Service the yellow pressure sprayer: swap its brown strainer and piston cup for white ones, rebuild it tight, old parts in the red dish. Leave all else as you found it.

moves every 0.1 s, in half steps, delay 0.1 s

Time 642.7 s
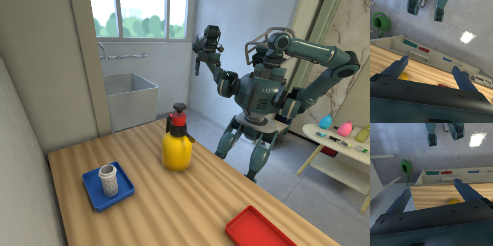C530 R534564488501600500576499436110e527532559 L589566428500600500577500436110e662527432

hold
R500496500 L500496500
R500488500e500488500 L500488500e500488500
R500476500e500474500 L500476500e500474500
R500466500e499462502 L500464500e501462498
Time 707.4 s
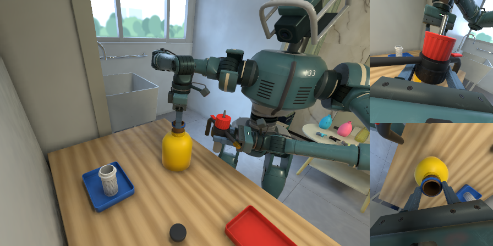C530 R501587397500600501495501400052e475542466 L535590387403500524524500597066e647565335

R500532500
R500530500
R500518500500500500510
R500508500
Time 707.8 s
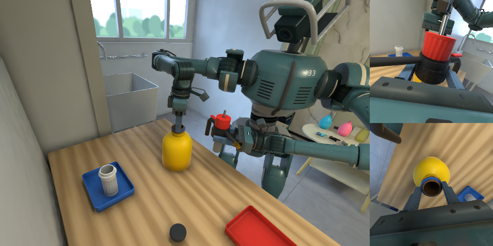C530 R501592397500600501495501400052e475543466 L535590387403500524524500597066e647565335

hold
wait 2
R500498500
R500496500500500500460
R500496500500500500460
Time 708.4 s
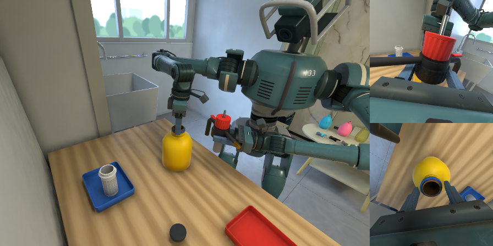C530 R501593397500600501495501400062e475543466 L535590387403500524524500597066e647565335

R500498500500500500460
R500500500500500500490
R500500500500500500490
R502500501500500500490
hold
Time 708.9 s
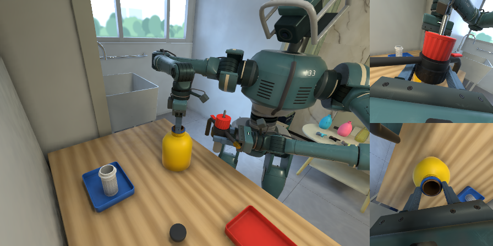C530 R501592397500600501495501400052e475543466 L535590387403500524524500597066e647565335

R500500500
hold
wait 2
R500478500
R500460500
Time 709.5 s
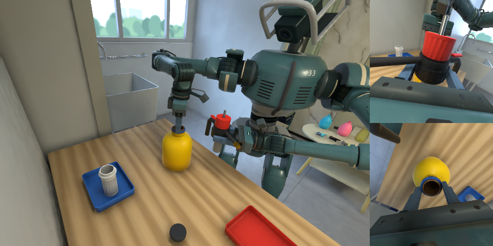C530 R501592397500600501495501400052e475543466 L535590387403500524524500597066e647565335

R500468500
hold
hold
hold
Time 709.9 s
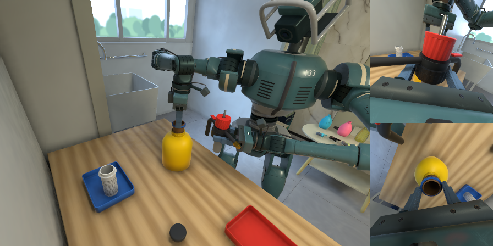C530 R501587397500600501495501400052e475542466 L535590387403500524524500597066e647565335

hold
hold
hold
hold
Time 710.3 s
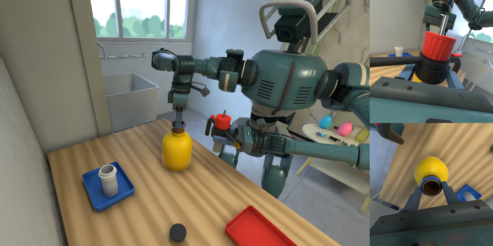C530 R501587397500600501495501400052e475542466 L535590387403500524524500597066e647565335

hold
R500518500
R500532500
R500530500
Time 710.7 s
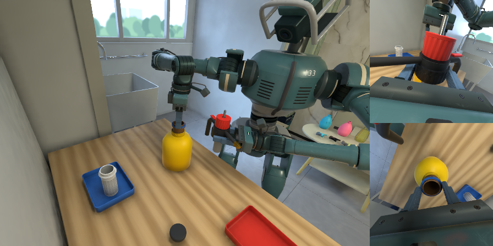C530 R501588397500600501495501400052e475543466 L535590387403500524524500597066e647565335

R500518500497500501510
hold
R502502501500500500500
hold
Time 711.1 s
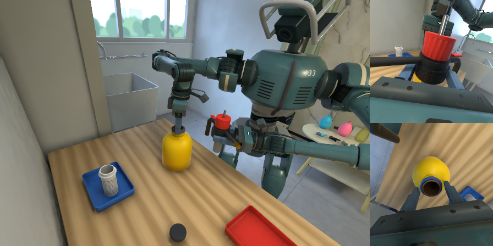C530 R501593397499600500495500400062e476544467 L535590387403500524524500597066e647565335

R500500500
R500498500
R500496500500500500460
R500496500500500500460
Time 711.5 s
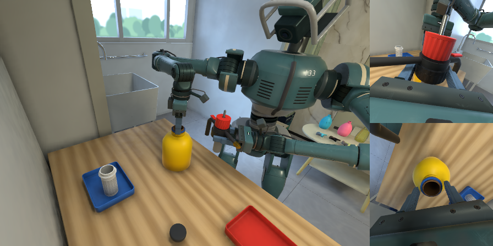C530 R501593397499600500495500400062e475544467 L535590387403500524524500597066e647565335

R500498500500500500460
R500500500500500500460
R500500500500500500490
R500502500500500500490
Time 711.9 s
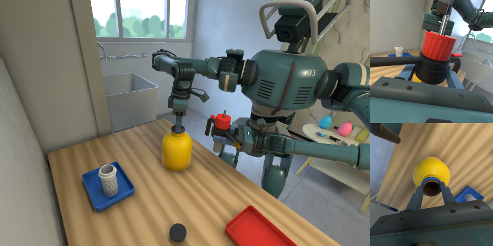C530 R501592397499600500495500400043e475543467 L535590387403500524524500597066e647565335

R500502500500500500490
R500502500500500500490
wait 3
R500480500
R500462500
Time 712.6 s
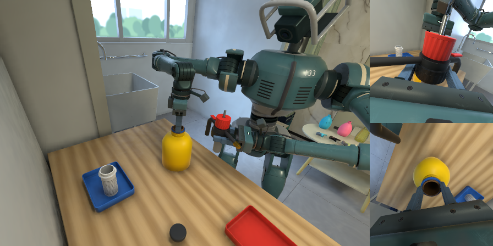C530 R501592397499600500495500400043e475543466 L535590387403500524524500597066e647565335

R500470500
hold
hold
R500500500
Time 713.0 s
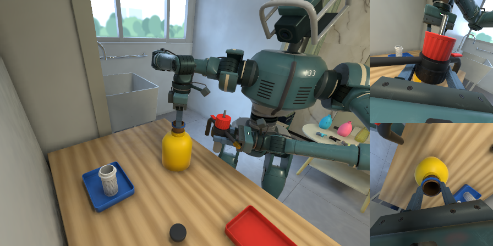C530 R501587397499600500495500400043e475543466 L535590387403500524524500597066e647565335

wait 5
R500516500500500500506
R500528500
R500526500
R500516500500498500519
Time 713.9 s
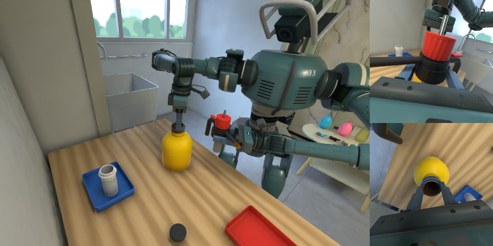C530 R501590397499600500495500400043e475543466 L535590387403500524524500597066e647565335

R500508500
R500502500500500500500
hold
hold
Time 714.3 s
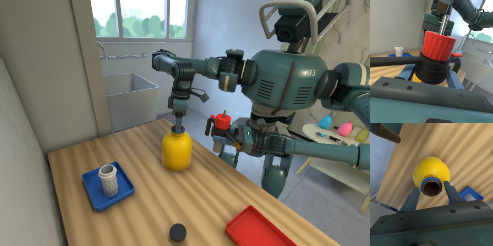C530 R501592397500600500495500400062e475543466 L535590387403500524524500597066e647565335

R500502500
R500506500500500500496
hold
R502502501500500500496
hold
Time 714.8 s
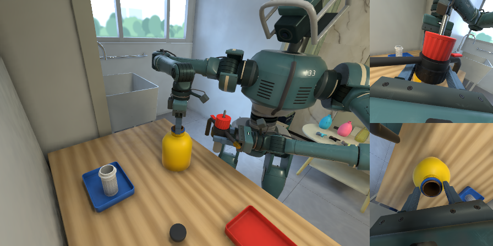C530 R501593397500600500495500400058e475543466 L535590387403500524524500597066e647565335

R500500500500500500496
hold
hold
hold
R500492500500500500506
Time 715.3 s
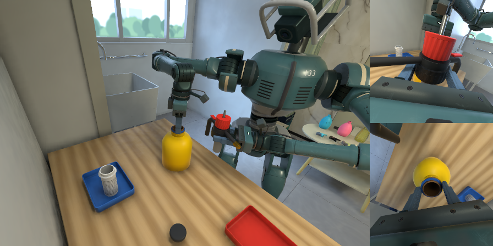C530 R501593397500600500495500400053e475543466 L535590387403500524524500597066e647565335

R500484500
R501482498
R500484500
R500490500
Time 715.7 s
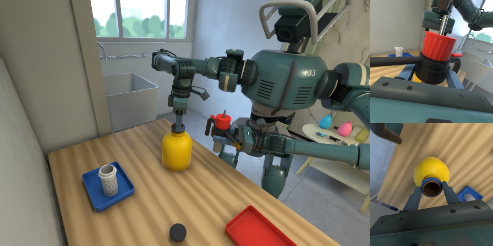C530 R501590397499600500495500400053e475543466 L535590387403500524524500597066e647565335

hold
hold
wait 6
R503504499
R504508500
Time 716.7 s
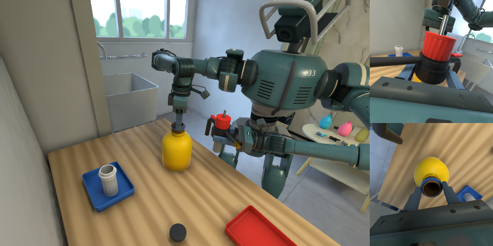C530 R501589397500600500495500400053e475543466 L535590387403500524524500597066e647565335

R503506502
R500502504
R496500502
R495500501
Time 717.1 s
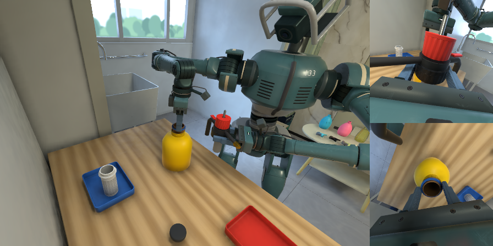C530 R502590397500600500495500400053e475543466 L535590387403500524524500597066e647565335

R496500500
R498500496
R499500495
R500500496
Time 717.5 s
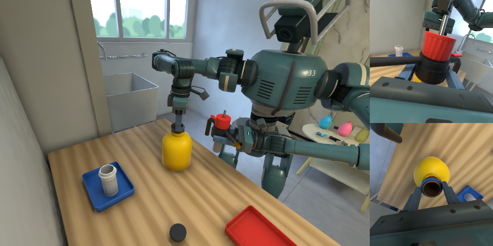C530 R501590397500600500495500400053e475543466 L535590387403500524524500597066e647565335

R504500498
R505500499
R506500501
R502498504
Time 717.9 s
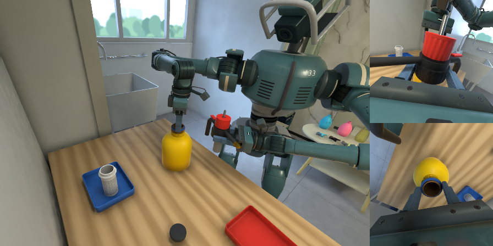C530 R502590396499600500495500400053e475543466 L535590387403500524524500597066e647565335

hold
R497496501
R497494501
R498492499
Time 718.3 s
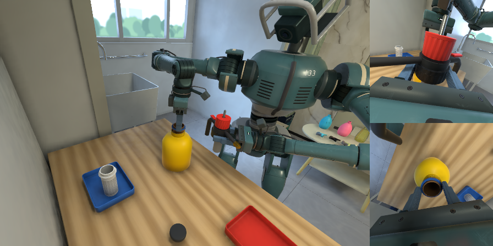C530 R502590397500600500495500400053e475543466 L535590387403500524524500597066e647565335

R500496500
R500498500
hold
hold
hold
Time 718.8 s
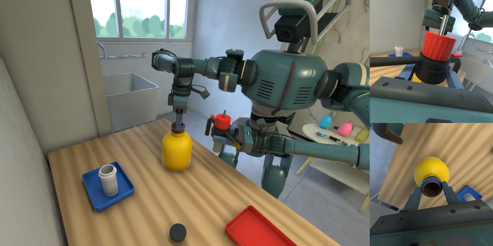C530 R501589397500600500495500400053e475543466 L535590387403500524524500597066e647565335

hold
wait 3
R500510500500500500492
R500520500
R502520501
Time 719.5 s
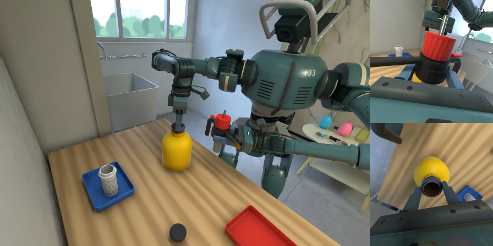C530 R501590397500600501495500400053e475543466 L535590387403500524524500597066e647565335

R500514500500500500510
R500506500500500500507
hold
hold
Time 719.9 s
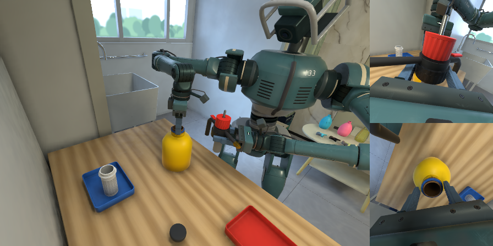C530 R501593397500600501495501400059e475543466 L535590387403500524524500597066e647565335

hold
R500504500
R500506500500500500493
hold
R499502502500500500493
hold
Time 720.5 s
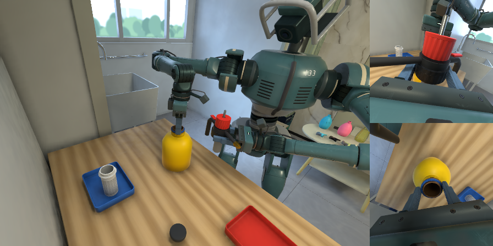C530 R501593397500600500495500400053e475543466 L535590387403500524524500597066e647565335

R500502500500500500493
hold
hold
R500502500500500500510
R500502500500500500507
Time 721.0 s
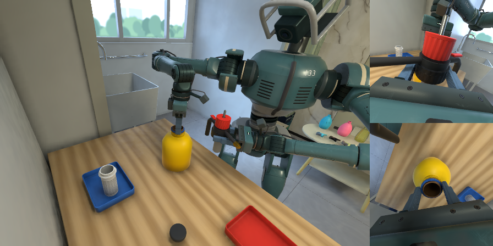C530 R501593397500600500495500400053e475544466 L535590387403500524524500597066e647565335

hold
hold
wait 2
R500500500500500500493
hold
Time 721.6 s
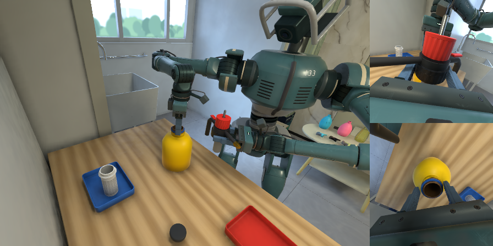C530 R501594397500600500495500400060e475544467 L535590387403500524524500597066e647565335

R500500500500500500493
hold
R500500500500500500493
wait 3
R500500500500500500510
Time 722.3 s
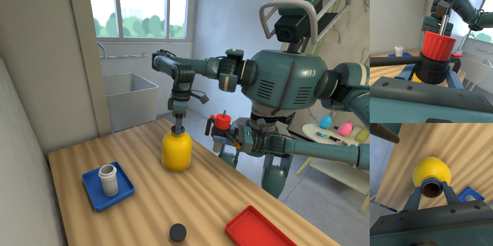C530 R501594397500600500495500400053e475544467 L535590387403500524524500597066e647565335

R500500500500500500506
hold
hold
hold
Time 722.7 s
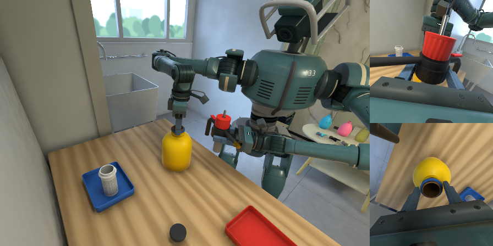C530 R501594397500600500495500400059e475544467 L535590387403500524524500597066e647565335

R500498500
R500496500
R500494500
hold
hold
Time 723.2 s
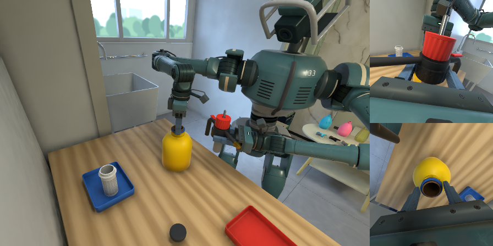C530 R501593397500600500495500400059e475544466 L535590387403500524524500597066e647565335

R502500501500500500497
R502500501500500500496
hold
R500500500500500500497
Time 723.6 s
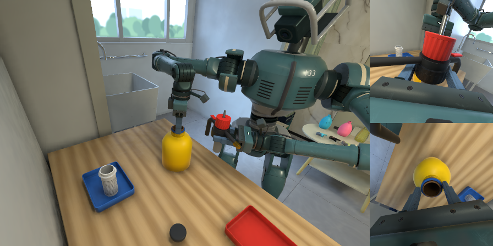C530 R501593397500600500495500400055e475544466 L535590387403500524524500597066e647565335

hold
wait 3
R500490500
R500480500
R500476500
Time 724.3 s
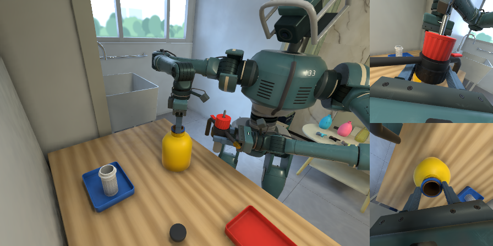C530 R501591397500600500495500400053e475543466 L535590387403500524524500597066e647565335

R500478500
R500486500
hold
hold
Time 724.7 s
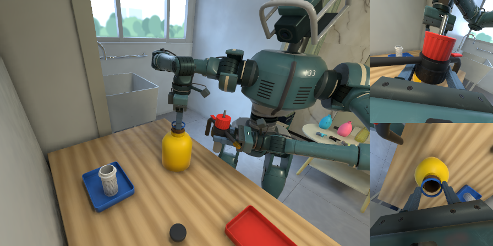C530 R501588397500600500495500400053e475543466 L535590387403500524524500597066e647565335

R500500500
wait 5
R474494481500496500490
R447490460500490500490
R430502446500488500490
R423518442500488500500
